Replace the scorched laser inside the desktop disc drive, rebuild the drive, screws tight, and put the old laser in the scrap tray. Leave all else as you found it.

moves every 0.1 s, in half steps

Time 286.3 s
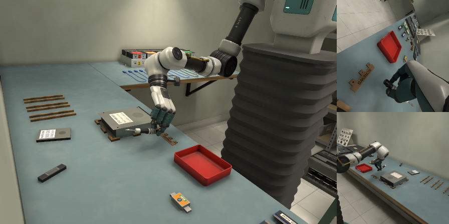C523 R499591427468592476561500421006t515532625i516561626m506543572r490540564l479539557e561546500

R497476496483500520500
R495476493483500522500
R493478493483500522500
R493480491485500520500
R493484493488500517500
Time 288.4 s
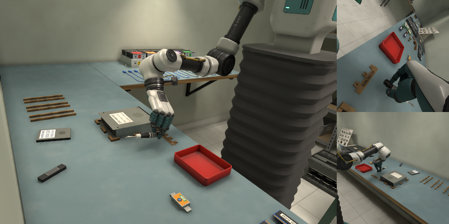C523 R500595428482597486562500421006t515532625i516561626m506543572r490540564l479539558e557543495

R502526498519500474500
R502520498517500480500
R502512498512500485500
R502508498507500491500
R502502498503500494500
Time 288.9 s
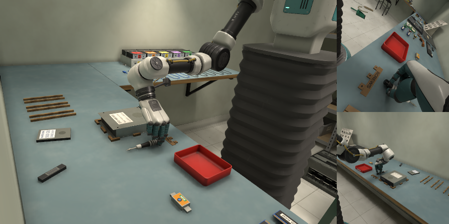C523 R501601428499600499562500421006t515532625i516561626m506543572r490540564l479539558e549537487

R502498500
hold
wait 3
Rt500502499i500498499
Rt500499500i500499500
Rt500498500i500502500
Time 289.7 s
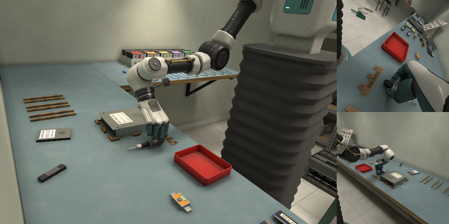C523 R501601428500600499562499421006t515531625i516561626m506543572r490540564l479539558e548537486

Rt500496500i500504500
Rt500495500i499506500
Rt500498499i499505499m500500501r500500501l500500501
Ri499503499m500500502
Rt500502499i499500499r500500501
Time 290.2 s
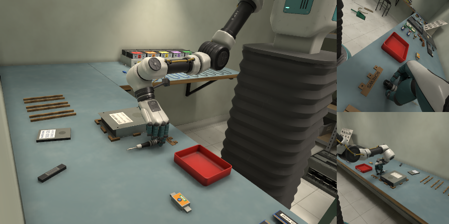C523 R501601428500600499562499421013t515528624i515567625m506544573r490540565l479539559e548537486

Rt500501500i500499500r500500501
Ri500498500
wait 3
Rt500504500i500496500
hold
Rt500504500i501495500
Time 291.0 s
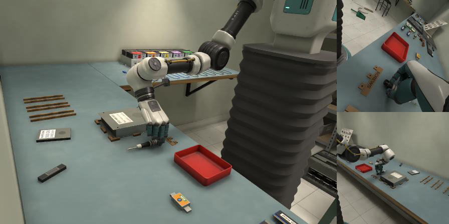C523 R501601428500600499562499421007t515531624i515562625m506543574r490540566l479539559e548537486

Rt500499500i500499500
Rt500501500
Rm500500499r500500499
Rt500503499i500498499l500500499
hold
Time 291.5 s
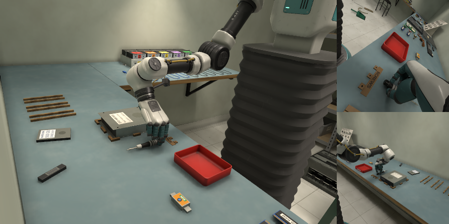C523 R501601428500600499562499421006t515532624i515562625m506544573r490540565l479539559e548537486

Rm500500499
Ri500498500
hold
R502494500499500504500
R504490501495500507500
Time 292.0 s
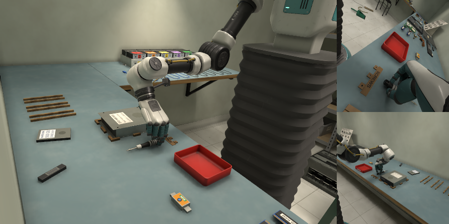C523 R500601428499600499562500421006t515532624i515561626m506544572r490540565l478539558e548537487

R506484501493500511500
R504478502488500515500
R504474501486500518500
R504474501485500520500
R502472498483500522500
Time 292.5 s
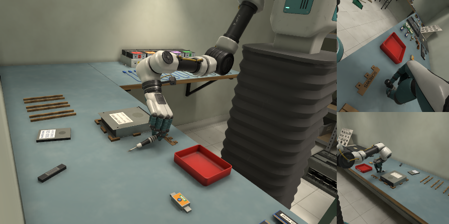C523 R500596428483598487561500421006t515532624i515561626m506544572r490540565l478539558e555543494

R500472498483500522500
R498474498483500520500
R498474498483500520500
R497476496483500522500
R497476496483500522500
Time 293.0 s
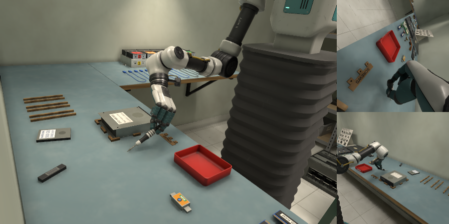C523 R498589427465590473561500421006t515532624i515561626m506544572r490540565l478539558e562547501

R495476493483500522500
R493478493483500522500
R493480493485500520500
R493482493488500517500
R495486493490500515500
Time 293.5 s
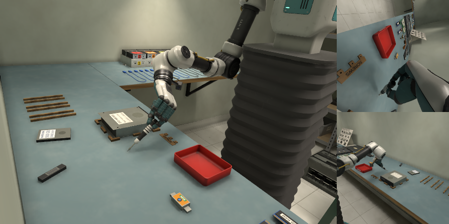C523 R496584425450578462561500421006t515532624i515561626m506544572r490540565l478539558e567548506

R495488493490500513500
R499492496493500509500
R500496498
hold
hold
hold
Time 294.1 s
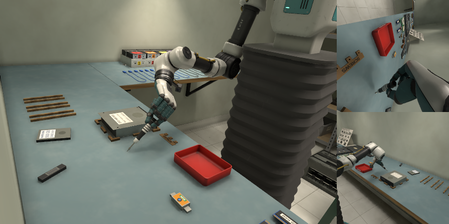C523 R495583424446573458561500421006t515532624i515561626m506544572r490540565l478539558e568549507

Rt501503500i501496499
Rt501508499i501492498m500500499r500501498l500500499
Rt501512497i502488496m500500497r500500497l501500497
Rm500500497
Rt501512496i502488496m500500497r500500497l501501498
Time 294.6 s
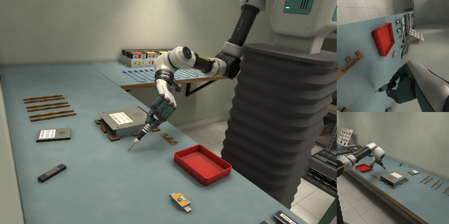C523 R495583424446573458561500421005t515533624i516560625m507544569r491540562l479540555e568549507

Rm500500497r500500497l500501498
Rl501499499
hold
hold
Rl501499500
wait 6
R492462497499516490500
R481432494499534478500
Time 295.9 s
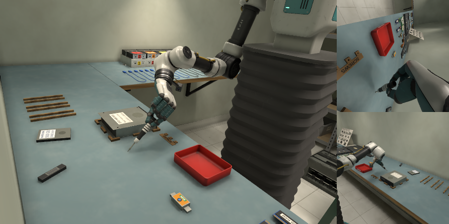C523 R494581424447575461558498419005t515533624i516560625m507544567r491540559l480538554e568549507

R469428490498550467500
R463444489497564459500
R457454488498570455500
R455454488496572453500
R455454490496572455500
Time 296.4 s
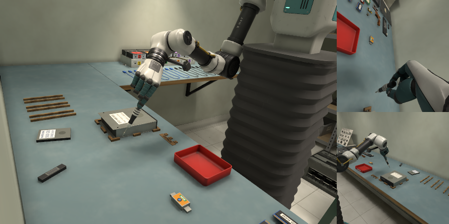C523 R484567422463591485503484401005t515533624i516560625m507544567r491540559l480538554e562546496

R457454490498572455500
R457454490498572453500
R457456492498572455500
R466466500496574467500
R477480507497578479500
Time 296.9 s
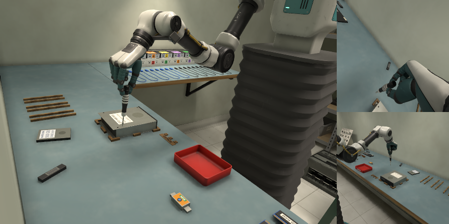C523 R473557421495600496437494423005t515533624i516560625m507544567r491540559l480538554e552538483

R488492513497582492500
R494498515498584498500
R498502518500584500500
R496502518502586502500
R496502518502586502500
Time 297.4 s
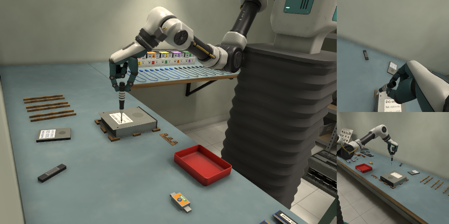C523 R471557425497600497401496488005t515533624i516560625m507544567r491540559l480538554e558536473

R496502516500584500500
R496504518500586500500
R494502517502586500500
R494502517502586500500
R494502517500584502500
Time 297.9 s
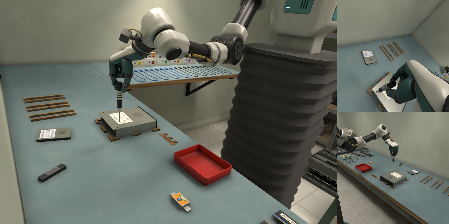C523 R468558430496600500421496561005t515533624i516560625m507544567r491540559l480538554e552526464

R496512516500576502500
R496520514500566500500
R499514510500540500500
hold
R504498501500502500500
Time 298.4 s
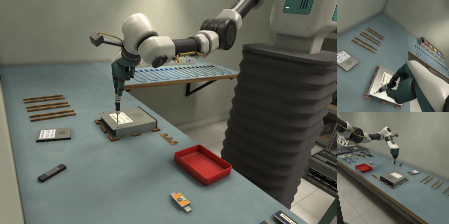C523 R467562433495600502456496590005t515533624i516560625m507544567r491540559l480538554e544514459

hold
hold
R506504501498500502500
R508512503
R508514503
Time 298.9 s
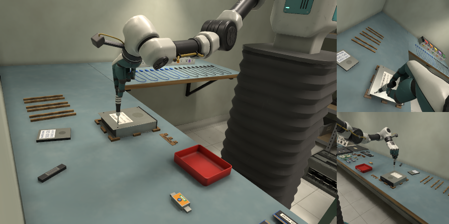C523 R467564433495600502457496590005t515533624i516560625m507544567r491540559l480538554e544515459

R504506501500500502500
hold
hold
R504492501
R502486500
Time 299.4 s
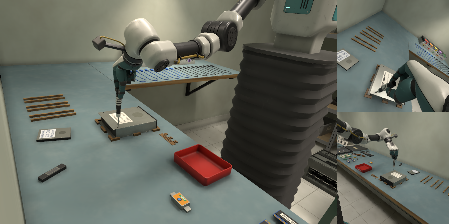C523 R468565433494600502457496590005t515533624i516560625m507544567r491540559l480538554e545516459

hold
R500492502
R500502502
R502506500
R502504500
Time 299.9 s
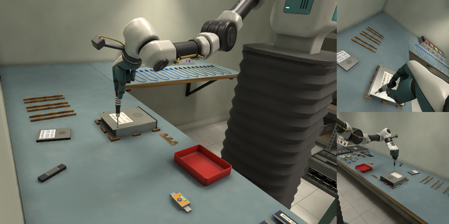C523 R467565433494600502457496590005t515533624i516560625m507544567r491540559l480538554e544516459

hold
hold
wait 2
R504498501500468500500
R502500502500436500500
R503500504500418500500
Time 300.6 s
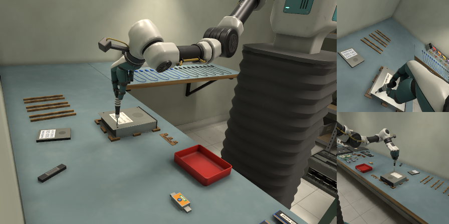C523 R467565433495600500438497578004t515533624i516560625m507544567r491540559l480538554e549523463

R501496504500406500500
R499496504500396502500
R498496504500392502500
R498496502500392502500
R498496500500390500500
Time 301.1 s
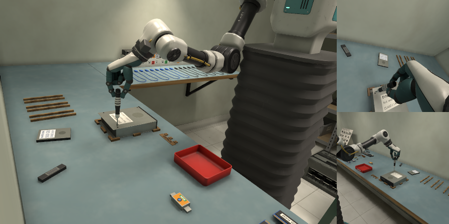C523 R466565434496600496400496498005t515533624i516560625m507544567r491540559l480538554e557538480

R498496498500390500500
R499496496500392500500
R501496496498394500500
R501496496498394498500
R500496498500392498500
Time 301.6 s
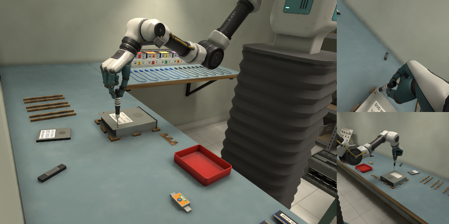C523 R465565433501600495446496416005t515533624i516560625m507544567r491540559l480538554e543536497

R501496496500392498500
R501496496498396498500
R502494496498418498500
R502494498498438498500
R504496499500448500500
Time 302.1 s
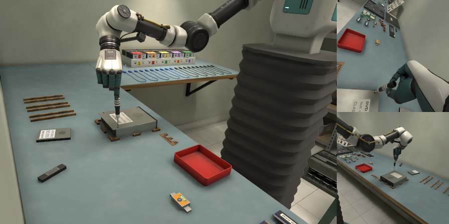C523 R465565433505600497524496403005t515533624i516560625m507544567r491540559l480538554e526519490

R504496499500452500500
R506490499500466500500
R504486501
R504486502502512502500
R504488502502534502500
